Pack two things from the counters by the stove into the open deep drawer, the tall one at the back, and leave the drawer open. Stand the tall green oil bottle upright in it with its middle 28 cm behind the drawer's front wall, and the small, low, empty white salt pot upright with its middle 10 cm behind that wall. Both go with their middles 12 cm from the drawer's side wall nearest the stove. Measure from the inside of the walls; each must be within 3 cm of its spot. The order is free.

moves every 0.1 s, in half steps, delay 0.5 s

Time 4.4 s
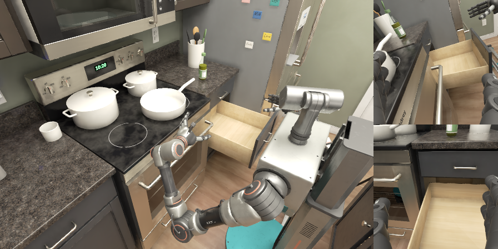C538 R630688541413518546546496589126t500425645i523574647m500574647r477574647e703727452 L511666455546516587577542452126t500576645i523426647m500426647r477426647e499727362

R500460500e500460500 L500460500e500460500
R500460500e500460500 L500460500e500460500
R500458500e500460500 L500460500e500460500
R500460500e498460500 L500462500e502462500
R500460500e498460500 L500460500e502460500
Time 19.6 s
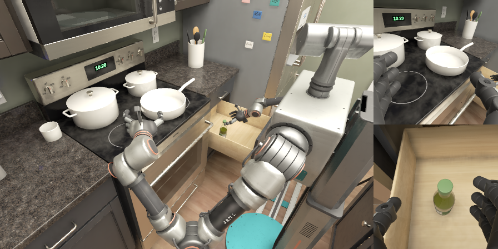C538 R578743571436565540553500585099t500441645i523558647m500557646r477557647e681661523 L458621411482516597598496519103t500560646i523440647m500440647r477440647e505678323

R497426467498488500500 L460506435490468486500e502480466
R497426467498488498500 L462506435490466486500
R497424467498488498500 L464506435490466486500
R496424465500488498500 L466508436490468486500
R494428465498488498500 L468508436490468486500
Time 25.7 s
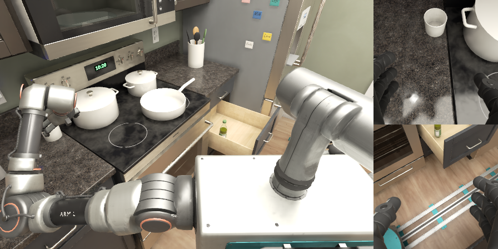C538 R642670417469571564590500543099t500441645i523558647m500557646r477557647e695567336 L373632418450574544566500575107t500564645i523438646m500438646r477438646e394636324

L450518530498514498500
L434522542498518498500
L425528550498522498500
L420530554498526500500e499484528
L416530553500526500500e503492543
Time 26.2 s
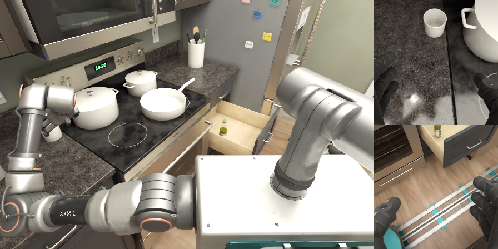C538 R642670417469571564590500543099t500441645i523558647m500557646r477557647e695567336 L372633419450574545567500574107t500564645i523438646m500438646r477438646e394636324

L416530553500524498500e508496562
L423528550500522500500e514502573
L434524544500520500500
L454518533500514500500
L472510522500508502500
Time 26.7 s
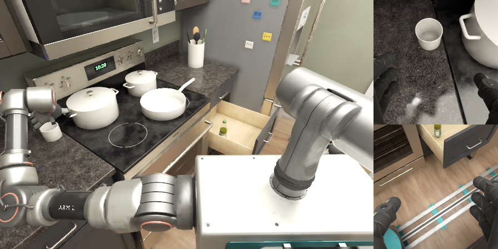C538 R642670417469571564590500543099t500441645i523558647m500557646r477557647e696567336 L354639431461577551579501561108t500564645i523438646m500438646r477438646e393631328

L486504512500504502500
hold
hold
hold
L497518508t500495500i500504500m500504500r500504500
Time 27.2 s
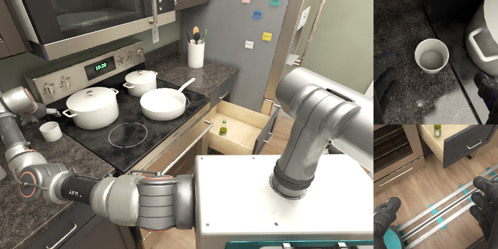C538 R642670417469571564590500543099t500441645i523558647m500557646r477557647e695567336 L336646442472578556589499545108t500564645i523438646m500438646r477438646e397630346

L491536517t500494501i500502501m500502501r500502501
L486556524t500488501i500506501m500506501r500506501
L483568530t500499500i500502500m500502500r500502500
L480574533t500493501i500505500m500505500r500505500
L483570532t500504500i500500499m500500499r500500499
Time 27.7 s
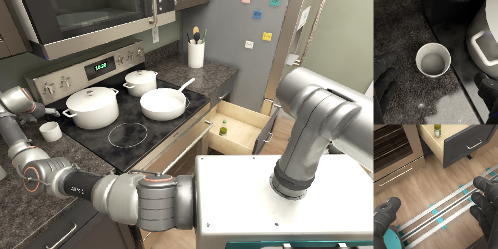C538 R642670417469571564590500543099t500441645i523558647m500557646r477557647e695567336 L334647444473578557591500542108t500564645i523438646m500438646r477438646e398629349

L488554524t500498500i500503500m500503500r500503500
L491536515t500503499i500498500m500498500r500498500
L495518507
Li500498500m500498500r500498500
hold
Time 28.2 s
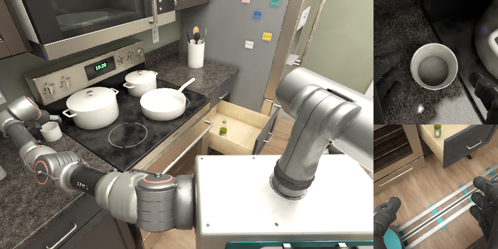C538 R642670417469571564590500543099t500441645i523558647m500557646r477557647e695567336 L330663451474578557591499542095t500556645i523444647m500444647r477444647e402629358

hold
Lt500494500i500505500m500505500r500505500
hold
Li500505500m500505500r500505500
Lt500498500i500505500m500505500r500505500
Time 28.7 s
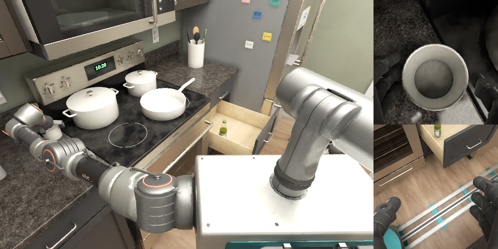C538 R642670417469571564590500543099t500441645i523558647m500557646r477557647e695567336 L328671455474578557591500542097t500558645i523443647m500443647r477443647e405625365

Lt500499500i500505500m500505500r500505500
Lt500498500i500505500m500505500r500505500
Lt500497500i500505500m500505500r500505500
Lt500496500i500505500m500505500r500505500
Lt500496500i500505500m500501500r500505500
Lt500496500i500505500m500499500r500505500
Lt500501500i500505500r500505500
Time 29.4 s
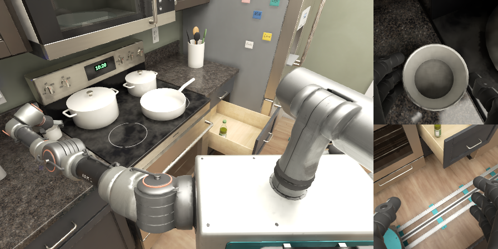C538 R642670417469571564590500543099t500441645i523558647m500557646r477557647e695567336 L328671455473578557591500542085t500553645i523450647m500450647r477450647e405625365

Lt500501500i500499500r500505500
Li500499500r500501500
Lt500493500i500502500m500503500r500501500
Lt500487500i500506500m500506500r500503500
Lt500483499i500508499m500508500r500506499
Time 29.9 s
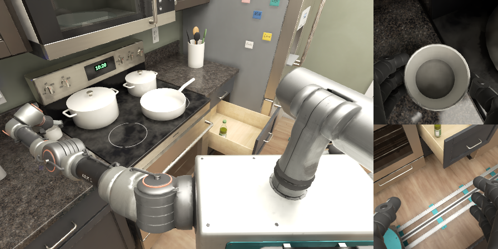C538 R642670417469571564590500543099t500441645i523558647m500557646r477557647e695567336 L328671455473578557591500542078t500550645i523456647m500454647r477458647e405625365

L501490496t500485499r500507499
L504474490t500485499i500509499m500507500r500508499
L509452483
L520430475500502500500
L539420472500506500500e479520444
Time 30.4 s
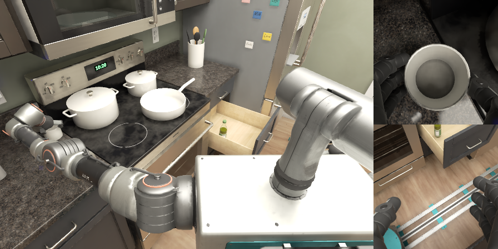C538 R642670417469571564590500543099t500441645i523558647m500557646r477557647e695567336 L328671455473578557591500542076t500548645i523457647m500455647r477459647e405625365

L559422471502510500500e477522440
L577438474500514500500e482520438
L593460479500518498500
L602474484500520498500
L606482487500520498500
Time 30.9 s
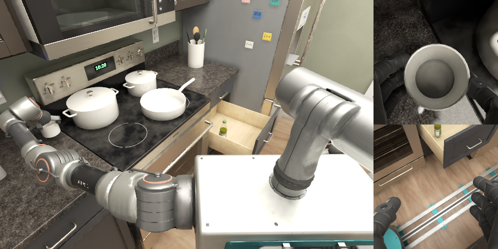C538 R642670417469571564590500543099t500441645i523558647m500557646r477557647e695567336 L330662452473578557591500542075t500548645i523457646m500455647r477460646e401629357

L605484489500520498500e496516463
L603486489500520498500
L603486489500520498500
L605486489500522498500
L605486489500522498500e503514492
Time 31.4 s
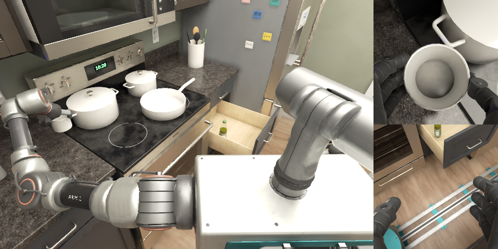C538 R642670417469571564590500543099t500441645i523558647m500557646r477557647e695567336 L352648445480577560595501530075t500548645i523457646m500455647r477460646e397634341

L603486489498520498500e504514499
L603486489498520498500e504510503
L605486489500520500500
L605486489500520500500
L605484489500520498500
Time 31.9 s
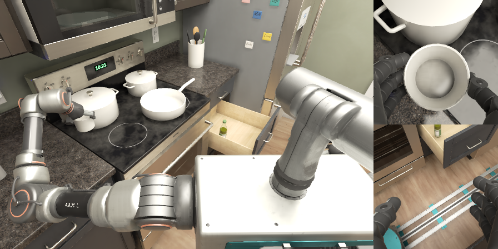C538 R642670417469571564590500543099t500441645i523558647m500557646r477557647e695567336 L384644442493578563599501510075t500548645i523457646m500455647r477460646e395637332

L599484490500520498500e507508521
L588486492500518498500
L572488494500514498500
L551492496500510498500
L529494497500506498500
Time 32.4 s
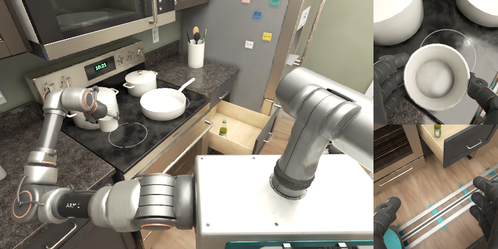C538 R642670417469571564590500543099t500441645i523558647m500557646r477557647e695567336 L413641439504578562600501493075t500548645i523457646m500455647r477460646e396639332

L511496498500504500500
L502498500
hold
hold
B501499500
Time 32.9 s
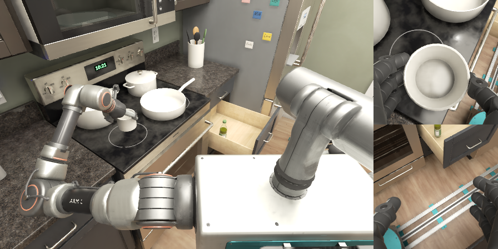C538 R642670417469571564590500543099t500441645i523558647m500557646r477557647e696567336 L433639437512578561598500480075t500548645i523457646m500455647r477460646e397640338

B504497502
B509493504
B514489506
L504498503500500500500 B519486507
B523483509
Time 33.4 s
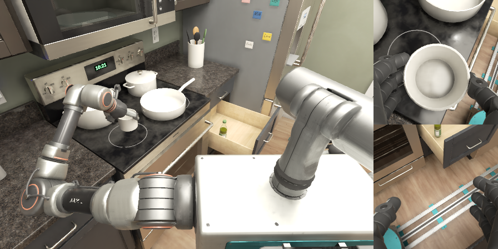C538 R642670417469571564590500543099t500441645i523558647m500557646r477557647e696567336 L433639437513578561598501479075t500548645i523457646m500455647r477460646e398640338

B527480511
B531477513
L500500502 B534473514
B537469515
B541467517
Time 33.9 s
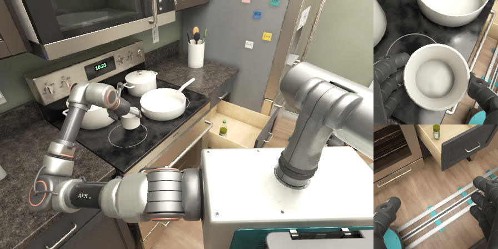C538 R645670424468571563589500545099t500441645i523558647m500557646r477557647e699567344 L435638440512578562598500481075t500548645i523457646m500455647r477460646e401640342

B544464518
B546460519
B548458520
B549456521
B549453522
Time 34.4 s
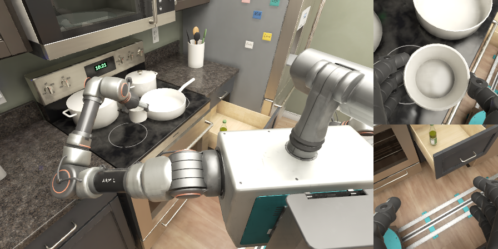C538 R652670450465571561587500550099t500441645i523558647m500557646r477557647e710567370 L442638454508578562599500486075t500548645i523457646m500455647r477460646e413640352

B550451523
B551449523
B550447523
B549447523
B549446523
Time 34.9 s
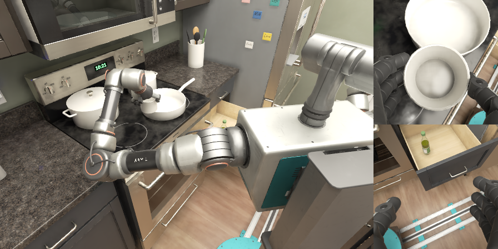C538 R663670485460571558583500556099t500441645i523558647m500557646r477557647e725567408 L453638473504578563600500494075t500548645i523457646m500455647r477460646e430640368

B547445523
B545446523
B543447522
B540447521
B538449520
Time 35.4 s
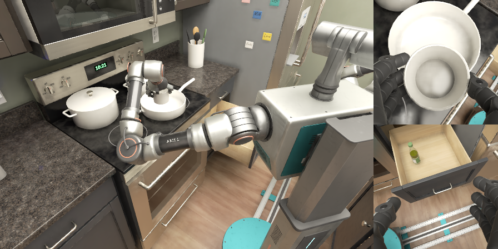C538 R673670519456571555578500563099t500441645i523558647m500557646r477557647e743567453 L465638491499578563600500502075t500548645i523457646m500455647r477460646e452640387

B536451519
B533453518
B530456517
B526459516
B523463515
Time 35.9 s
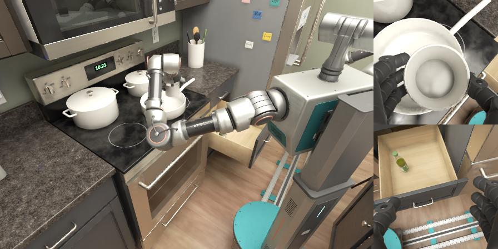C538 R684670559451571550572500570099t500441645i523558647m500557646r477557647e759567496 L480638511493578562599500511075t500548645i523457646m500455647r477460646e475640405

B521467513
B518471511
B515475509
B512479508
B509484506
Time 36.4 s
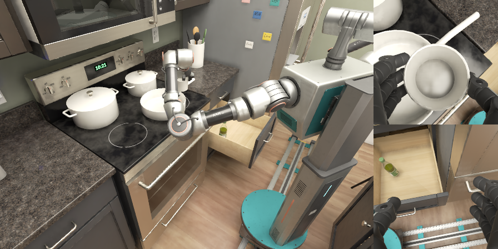C538 R692670587447571547567500574099t500441645i523558647m500557646r477557647e771567529 L491638525489578562598501518075t500548645i523457646m500455647r477460646e494640419

B506490504
B503495502
hold
hold
hold
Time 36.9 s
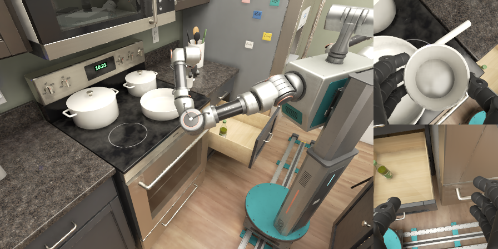C538 R696670601446571545564500577099t500441645i523558647m500557646r477557647e777567549 L497639533486578561598501521075t500548645i523457646m500455647r477460646e505640428

L502498500
hold
hold
hold
hold
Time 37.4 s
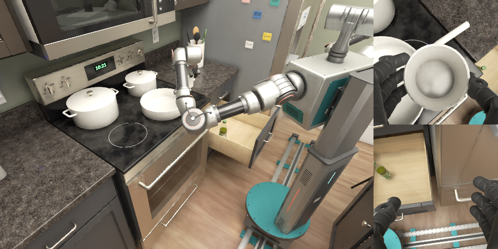C538 R696670604446571545564500577099t500441645i523558647m500557646r477557647e779567553 L498638534486578561598500522075t500548645i523457646m500455647r477460646e507640429

L515506509500502500500
L533516520500504500500
L553526533500508500500
L568534542500510500500
L580538545498512500500e508538550
